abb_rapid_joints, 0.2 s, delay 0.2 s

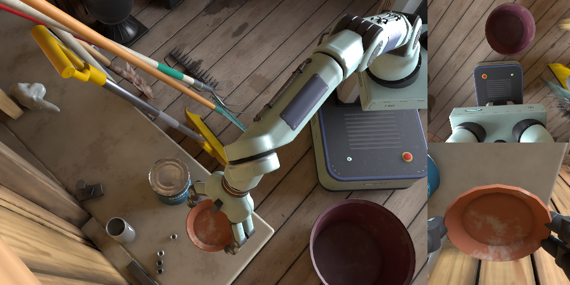R joints 31 33 -13 44 -35 84 -108, 595 -768 1072, 23 -25 -94, 74 68 0, 109, tips 0 -70 176, 15 59 178, -15 64 178. L joints -48 42 -20 33 -73 158 51, 532 -27 1282, 0 0 -100, 0 -100 0, 152, tips 0 92 177, 15 -91 178, -15 -91 178. Torso joints 433. Camera 769 -769 1990, -38 1 -93, 4 100 -1
T_ROB_R: MoveAbsJ [30.7,32.7,-12.6,44.2,-34.6,83.8,-107.9], vmax, fine, tool0;
T_ROB_R: g_MoveTo 109.3;
T_ROB_R: Set_thumb [0.0,-70.2,176.5];
T_ROB_R: Set_index [15.2,59.4,178.2];
T_ROB_R: Set_middle [-15.2,63.7,178.1];
T_ROB_L: MoveAbsJ [-47.5,42.4,-19.5,33.4,-73.5,158.2,51.0], vmax, fine, tool0;
T_ROB_L: g_MoveTo 152.3;
T_ROB_L: Set_thumb [0.0,92.0,176.6];
T_ROB_L: Set_index [15.2,-90.6,178.0];
T_ROB_L: Set_middle [-15.2,-90.6,178.0];
Set_torso [432.9];

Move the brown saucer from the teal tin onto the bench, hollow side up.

T_ROB_R: MoveAbsJ [30.8,32.8,-11.5,56.1,-31.3,69.1,-99.4], vmax, fine, tool0;
T_ROB_R: g_MoveTo 94.4;
T_ROB_R: Set_thumb [0.0,-56.5,177.3];
T_ROB_R: Set_index [15.2,50.9,178.5];
T_ROB_R: Set_middle [-15.2,51.6,178.4];
T_ROB_L: MoveAbsJ [-47.5,42.3,-19.4,33.5,-73.3,158.0,51.2], vmax, fine, tool0;
